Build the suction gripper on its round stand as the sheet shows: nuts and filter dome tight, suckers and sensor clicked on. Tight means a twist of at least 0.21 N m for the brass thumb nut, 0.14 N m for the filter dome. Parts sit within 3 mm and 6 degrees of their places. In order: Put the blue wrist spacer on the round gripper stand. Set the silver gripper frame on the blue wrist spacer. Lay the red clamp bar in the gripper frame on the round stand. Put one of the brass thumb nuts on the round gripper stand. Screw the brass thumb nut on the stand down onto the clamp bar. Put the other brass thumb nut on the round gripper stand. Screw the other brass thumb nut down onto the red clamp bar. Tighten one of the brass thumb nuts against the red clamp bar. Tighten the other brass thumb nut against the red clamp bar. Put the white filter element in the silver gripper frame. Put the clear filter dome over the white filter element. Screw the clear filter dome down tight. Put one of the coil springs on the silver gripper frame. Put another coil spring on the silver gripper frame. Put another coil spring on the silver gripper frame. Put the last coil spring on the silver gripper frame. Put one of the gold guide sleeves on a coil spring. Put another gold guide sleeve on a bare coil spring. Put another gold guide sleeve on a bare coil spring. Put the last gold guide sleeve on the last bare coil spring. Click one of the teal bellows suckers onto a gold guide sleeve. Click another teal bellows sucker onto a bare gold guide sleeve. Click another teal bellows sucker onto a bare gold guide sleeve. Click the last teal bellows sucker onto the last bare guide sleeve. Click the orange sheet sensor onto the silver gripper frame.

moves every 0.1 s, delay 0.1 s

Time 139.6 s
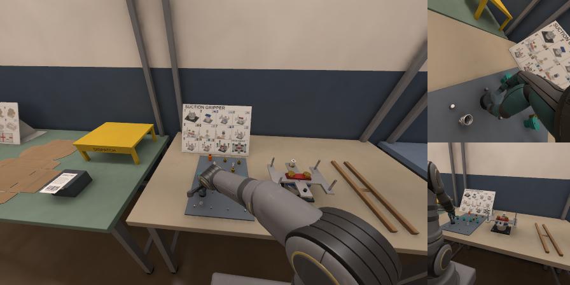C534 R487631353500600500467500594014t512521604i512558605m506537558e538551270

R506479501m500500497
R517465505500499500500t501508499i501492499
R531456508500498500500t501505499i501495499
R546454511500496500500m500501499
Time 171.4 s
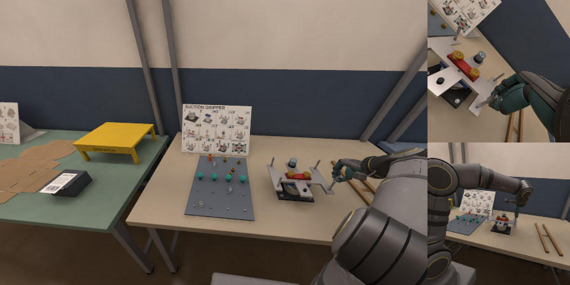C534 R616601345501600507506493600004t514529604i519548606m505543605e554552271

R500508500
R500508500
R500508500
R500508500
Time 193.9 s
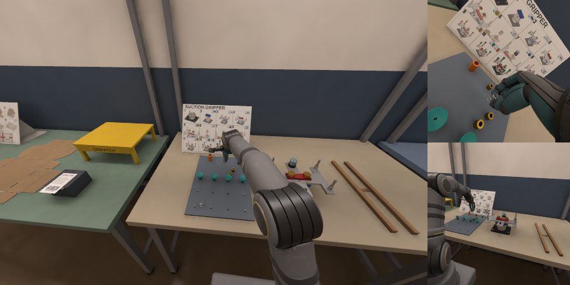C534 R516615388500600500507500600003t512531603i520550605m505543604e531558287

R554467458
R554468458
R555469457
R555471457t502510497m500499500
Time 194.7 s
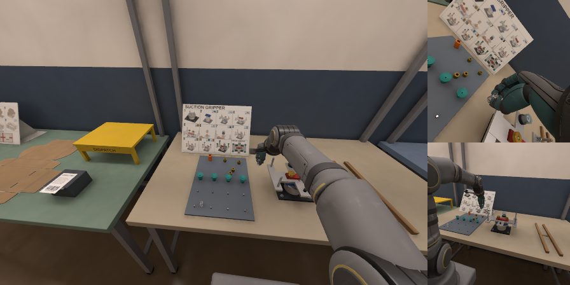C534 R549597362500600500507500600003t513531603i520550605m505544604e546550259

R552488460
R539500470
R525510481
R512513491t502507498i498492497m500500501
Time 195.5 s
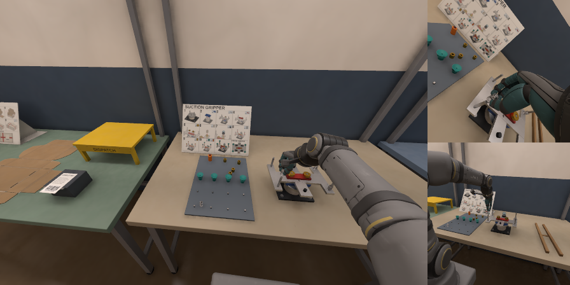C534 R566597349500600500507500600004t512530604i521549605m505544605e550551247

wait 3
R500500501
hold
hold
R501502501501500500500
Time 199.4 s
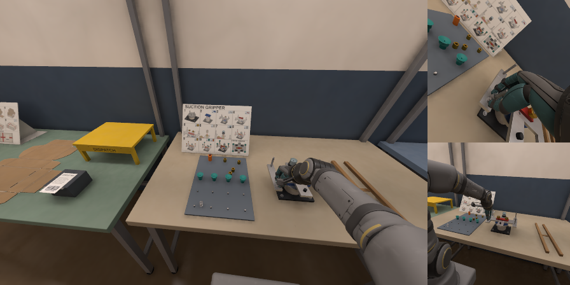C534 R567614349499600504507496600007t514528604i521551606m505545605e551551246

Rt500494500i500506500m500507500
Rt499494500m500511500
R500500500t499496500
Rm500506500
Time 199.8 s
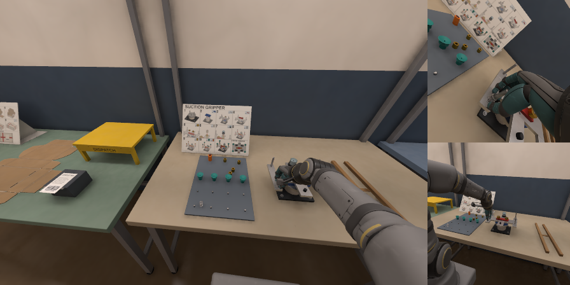C534 R567614349499600504507496600019t513523604i521556606m505553605e551551246

hold
Ri499500500
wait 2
R501487501
R500475501t500499500i500501500m500501500
R500463501
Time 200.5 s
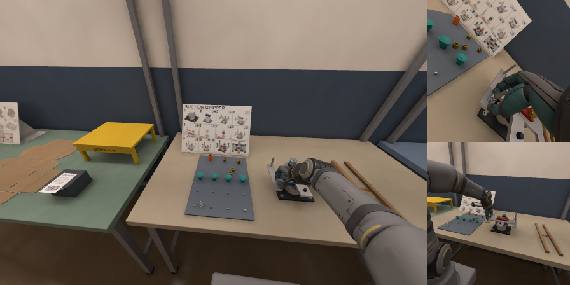C534 R566614349499600504507496600022t513522604i520557606m505557605e551551246

R496460500
R479467498
R460478496
R441492494499500500500
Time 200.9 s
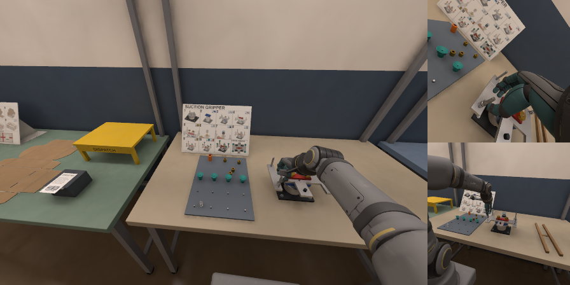C534 R565602349499600505507495600024t513521604i520558606m505558605e551551244

R431503493
R427511493498500500500
R426516492
R425519492
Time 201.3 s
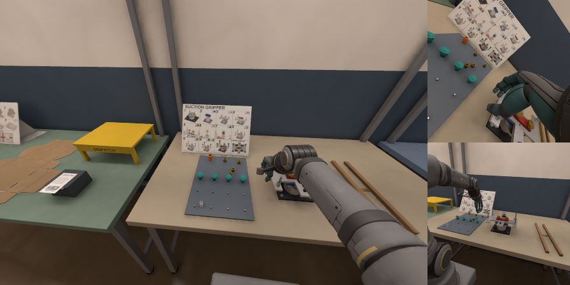C534 R546601347500600504507496600024t513521604i520558606m505558605e549552241

R426522492499500500500
R426524493
R427525493498500500500
R427527493
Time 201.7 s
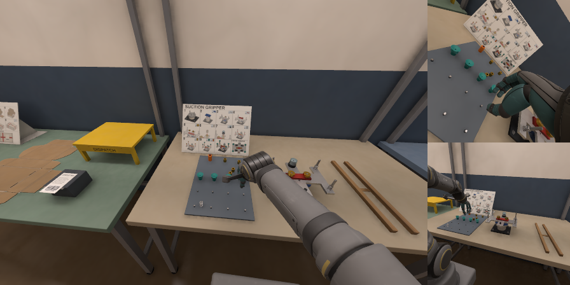C534 R523607344501600503507497600024t513521604i520558606m505558605e545551242

R429529493498500501500
R431532493
R435535493
R449536494
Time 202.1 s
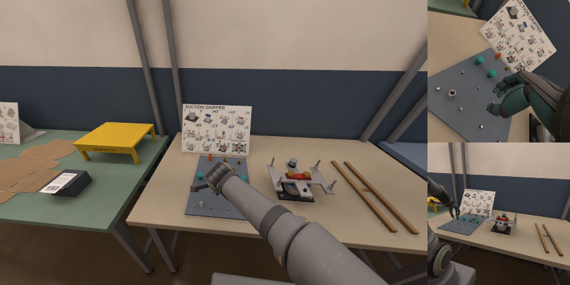C534 R501616342501600501507499600024t513521604i520558606m505558605e541550250

R465534496
R482525498
hold
hold
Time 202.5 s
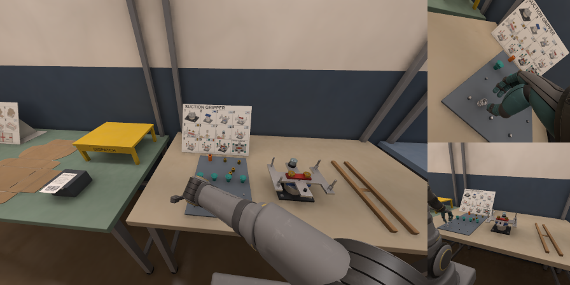C534 R488625340501600500507499600024t513521604i520558606m505558605e538550260

hold
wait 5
R502499501
hold
hold
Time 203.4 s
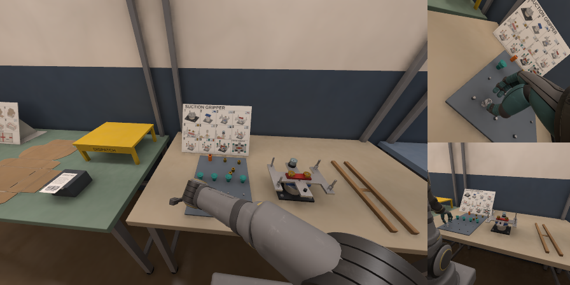C534 R487628340500600501507499600024t513521604i520558606m505558605e538550261

hold
hold
R500506500
R500512499499500500500t500502500i500496500m500497500
R500517499t500504500i500494500m500495500
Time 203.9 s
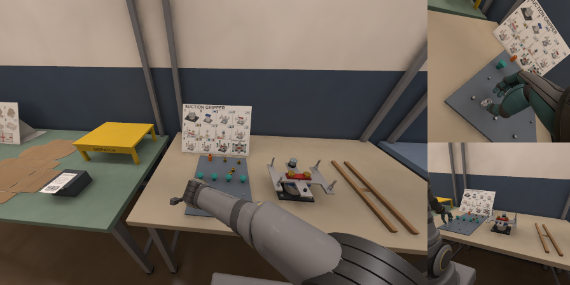C534 R487628340500600501507499600024t513521604i520558606m505558605e538550261

R500518499m500495500
Rt500504501i500494500m500495500
R500508500i500494500m500495500
Rt500504500i500494500m500495500
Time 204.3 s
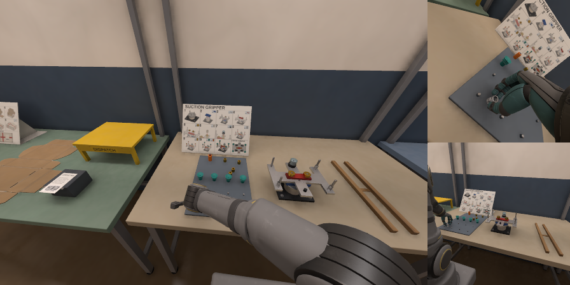C534 R487633339500600500507500600015t513525604i520552606m505553605e537550264

R501501500t500506500i500494500m500495500
Rt500503500m500495500
Rt500502499i500497499m500499499
Rt500507498i499495498m500497498
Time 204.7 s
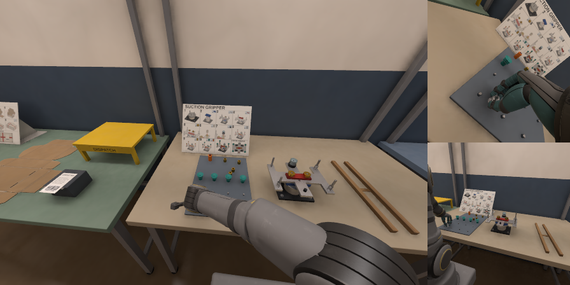C534 R487634339500600500507500600008t513527605i520547606m506548606e537550264

Rt501513495i498494497m499496497
R501498501t501516494i498493497m499494497
R503489502t502515495
R507478504t501511497
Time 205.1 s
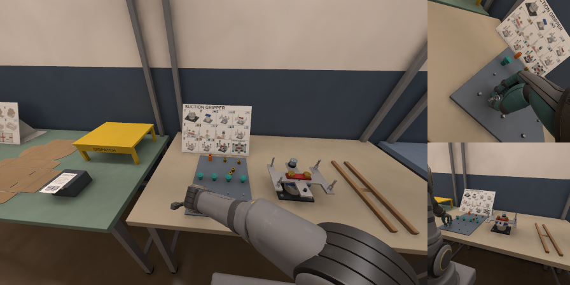C534 R487633339500600500507500600005t513529604i520546606m505547605e537550264

R520468510t501508498m500495498
R535462517i499494498
R549460523t501509497
R558459527t500511497
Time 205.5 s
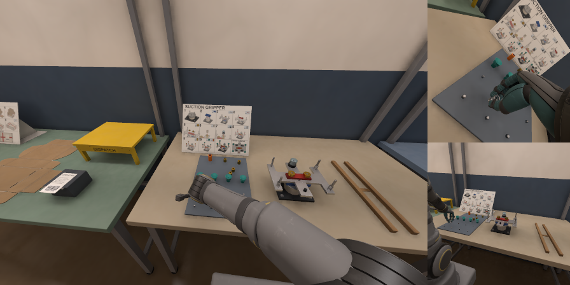C534 R493624342500600500507500600005t513529604i520546606m505547605e539550259

R562461529t500512496i498493498
R565463530t500513495i498493497m500495497
R566466530t501513495i498492497m500494497
R566468530
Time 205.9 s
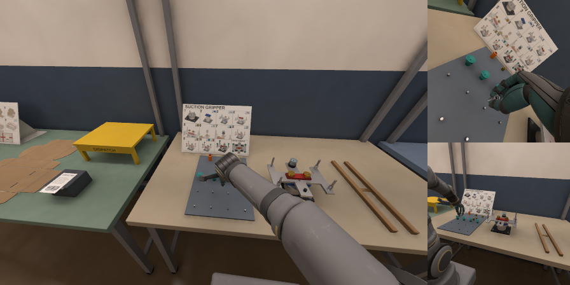C534 R511613351500600500507501600005t513529604i521546606m505547605e541550254

R567469530t501513496
R567470531
R568471531
R568473532
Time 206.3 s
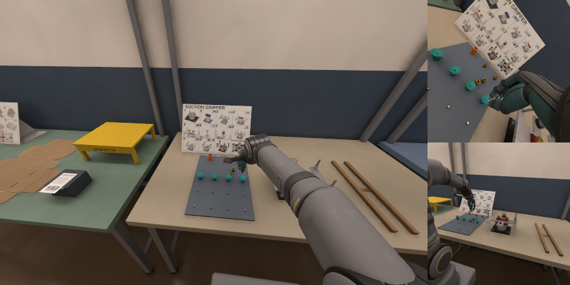C534 R531603361500600499507501600004t513529604i521545605m505547605e542550257

R569475532
R569477532
R568482531
R565488529
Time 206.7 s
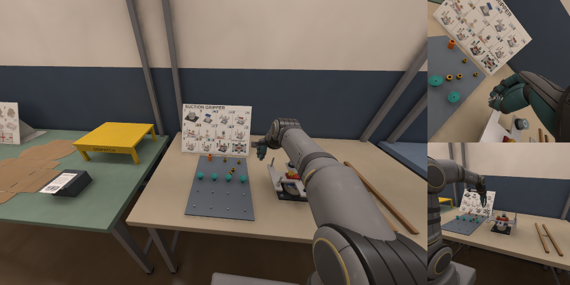C534 R552595371500600499507501600004t513529604i521545605m505547605e544550266

R550500523
R533510515
R517513507
R507509503t501511497m500495498
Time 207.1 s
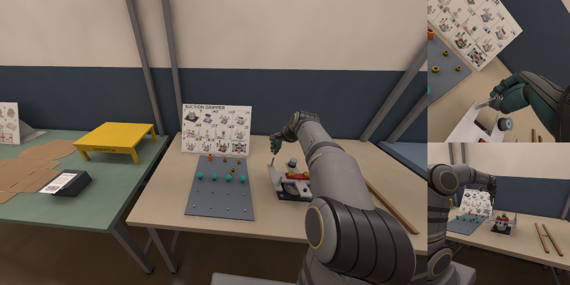C534 R567595378500600499507501600004t513529604i521545605m505547605e547552276

Rt501509497i497494498
hold
hold
Rm500496498
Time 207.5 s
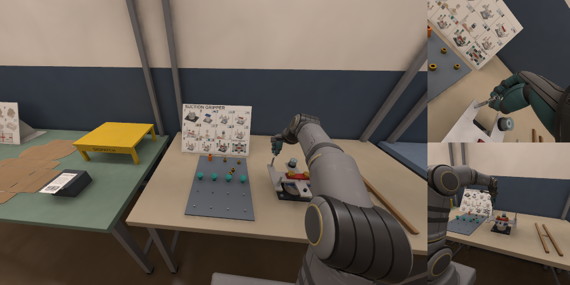C534 R568597378500600500507500600005t513529604i520546606m505547605e548553277

hold
hold
R500500500
R499500500
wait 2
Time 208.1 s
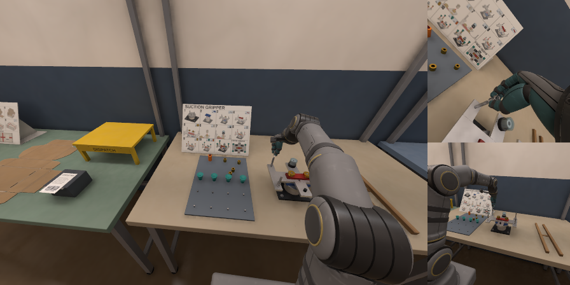C534 R568597378500600500507500600006t513529604i520546606m505547605e548553277

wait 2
R501501500
R501503499501500500500
R501506499502500501500
R500507499503500501500
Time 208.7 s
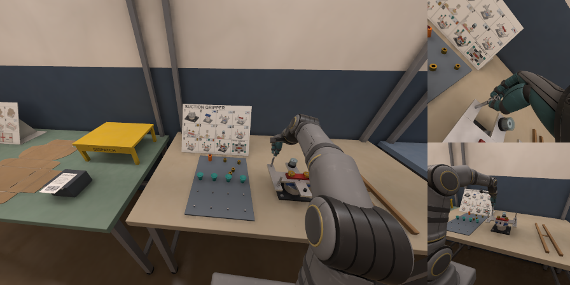C534 R568597378500600500507500600006t513529604i520546606m505547605e548553277

R500508499
R501508500
R501508500
R501508500
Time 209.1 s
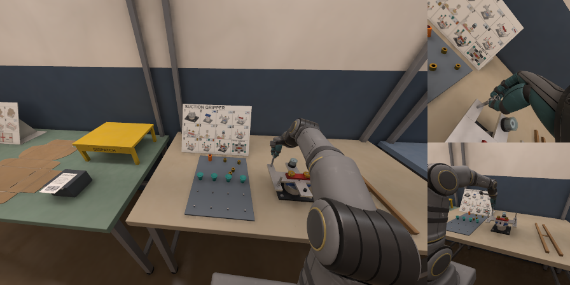C534 R568600378499600502507498600006t513529604i520546606m505547605e547552275

R500508500
R500508500
R500508500
R501508500
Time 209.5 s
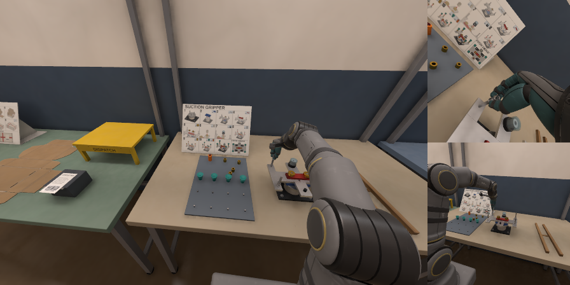C534 R568602378499600502507498600006t513529604i520546606m505547605e547552275

R501508500
R501508501
R500508501
R500508501
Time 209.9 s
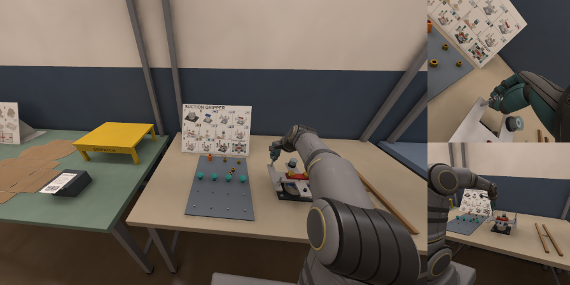C534 R568605378499600502507498600006t513529604i520546606m505547605e547552275

R500508500
R501508500
R501508500
R501508500
